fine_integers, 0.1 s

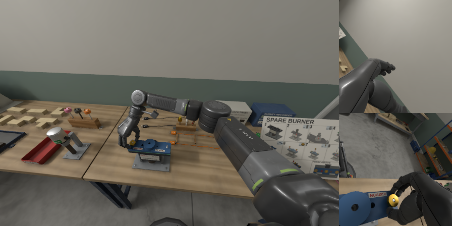R 454 63 974, 0 0 -100, -55 84 0, 31, tips 15 24 124, 24 70 125, 6 70 125, -10 40 66, -21 39 59. L 333 185 1447, 71 -70 -8, -70 -68 -19, 96, tips 15 12 123, 21 -106 124, 4 -106 125, -13 -107 122, -28 -104 102. Base. Head -15 38. Camera 84 -21 1430, 75 -21 -63, -26 -97 1
45445,6292,97428,8997,-30051,-1,3148,1496,2386,12403,2415,7030,12523,630,7038,12527,-965,4044,6582,-2137,3901,5949,33322,18519,144739,18182,-9682,18149,9600,1505,1196,12310,2111,-10564,12424,399,-10617,12530,-1255,-10691,12154,-2815,-10436,10223,0,0,0,-2624,6619

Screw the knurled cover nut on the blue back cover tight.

45452,6331,97423,15283,-27382,30,2657,1496,2786,12402,2415,6530,12523,630,6538,12527,-970,4060,6551,-2084,3913,5911,33335,18567,144705,18175,-9699,18152,9600,1502,1195,12310,2112,-10563,12425,399,-10616,12531,-1257,-10692,12153,-2816,-10435,10223,-5,-2,-3,-2620,6619
